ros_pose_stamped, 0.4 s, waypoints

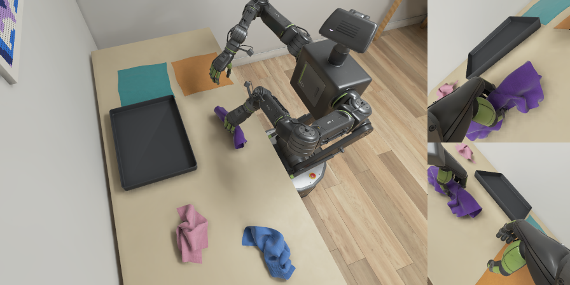R 425 -251 889, -1 1 -100, 94 34 0, 54, tips 15 13 124, 21 82 125, 4 82 125, -13 82 122, -27 84 109. L 462 -5 823, 3 -1 -100, -100 0 -3, 14, tips 16 -33 124, 21 -63 125, 4 -62 125, -13 -59 122, -28 -60 110. Base. Camera 788 638 1835, -18 -49 -85, -94 33 0
right_pose: {position: {x: 0.4253, y: -0.2514, z: 0.8893}, orientation: {x: -0.574, y: -0.819, z: -0.003, w: 0.007}}
right_gripper: {position: 0.0540}
right_thumb: {thumb_x: 0.0150, thumb_y: 0.0126, thumb_z: 0.1245}
right_index: {index_x: 0.0210, index_y: 0.0815, index_z: 0.1253}
right_middle: {middle_x: 0.0040, middle_y: 0.0817, middle_z: 0.1255}
right_ring: {ring_x: -0.0125, ring_y: 0.0819, ring_z: 0.1219}
right_little: {little_x: -0.0273, little_y: 0.0840, little_z: 0.1092}
left_pose: {position: {x: 0.4624, y: -0.0048, z: 0.8228}, orientation: {x: -0.707, y: 0.707, z: -0.012, w: 0.006}}
left_gripper: {position: 0.0144}
left_thumb: {thumb_x: 0.0155, thumb_y: -0.0332, thumb_z: 0.1235}
left_index: {index_x: 0.0213, index_y: -0.0634, index_z: 0.1250}
left_middle: {middle_x: 0.0039, middle_y: -0.0617, middle_z: 0.1249}
left_ring: {ring_x: -0.0130, ring_y: -0.0593, ring_z: 0.1223}
left_little: {little_x: -0.0281, little_y: -0.0599, little_z: 0.1096}
base: {forward: 0.0000, left: 0.0000, turn_left: 0.000}

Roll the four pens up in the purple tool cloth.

right_pose: {position: {x: 0.4252, y: -0.2515, z: 0.8893}, orientation: {x: -0.574, y: -0.819, z: -0.003, w: 0.006}}
right_gripper: {position: 0.0543}
right_thumb: {thumb_x: 0.0152, thumb_y: 0.0123, thumb_z: 0.1245}
right_index: {index_x: 0.0203, index_y: 0.0812, index_z: 0.1253}
right_middle: {middle_x: 0.0040, middle_y: 0.0820, middle_z: 0.1254}
right_ring: {ring_x: -0.0126, ring_y: 0.0822, ring_z: 0.1219}
right_little: {little_x: -0.0274, little_y: 0.0843, little_z: 0.1091}
left_pose: {position: {x: 0.4636, y: -0.0047, z: 0.8264}, orientation: {x: -0.707, y: 0.706, z: -0.018, w: 0.009}}
left_gripper: {position: 0.0001}
left_thumb: {thumb_x: 0.0163, thumb_y: -0.0480, thumb_z: 0.1185}
left_index: {index_x: 0.0209, index_y: -0.0550, index_z: 0.1224}
left_middle: {middle_x: 0.0041, middle_y: -0.0585, middle_z: 0.1238}
left_ring: {ring_x: -0.0128, ring_y: -0.0581, ring_z: 0.1220}
left_little: {little_x: -0.0280, little_y: -0.0597, little_z: 0.1096}
base: {forward: -0.0002, left: 0.0001, turn_left: 0.000}
